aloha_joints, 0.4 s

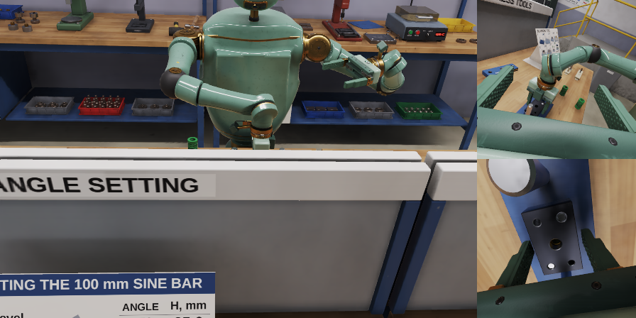R joints 94 11 -96 85 118 -101 17, 492 -9 60, 1 -1 -100, -100 3 -1, 65. L joints 24 65 8 123 -63 61 -50, 423 225 351, 32 -94 -7, -93 -33 13, 110. Torso joints 308. Base. Camera 1631 -187 806, -84 8 -53, 7 100 4
[0.417, 1.130, 0.143, 2.150, -1.106, 1.072, -0.878, 1.00, 1.648, 0.194, -1.668, 1.477, 2.052, -1.765, 0.293, 0.59, 0.308, 0.000, 0.000, 0.000]

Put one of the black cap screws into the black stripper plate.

[0.416, 1.130, 0.143, 2.150, -1.106, 1.072, -0.878, 1.00, 1.665, 0.198, -1.666, 1.485, 2.073, -1.776, 0.300, 0.64, 0.308, 0.000, 0.000, 0.000]
